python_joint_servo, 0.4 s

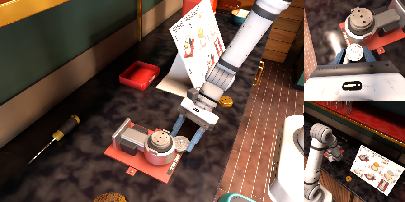R joints -8 24 139 95 36 26, 443 184 954, 20 62 -76, 95 -30 1, 56. Torso joints 548. Base. Camera 319 640 1506, 34 -68 -65, -88 -47 2
arm.servo_j([-0.136, 0.423, 2.426, 1.659, 0.628, 0.451])
arm.gripper.move(0.056)
torso.move(0.548)
base.move(0.000, 0.000, 0.000)

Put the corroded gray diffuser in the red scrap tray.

arm.servo_j([-0.137, 0.425, 2.425, 1.661, 0.626, 0.448])
arm.gripper.move(0.071)
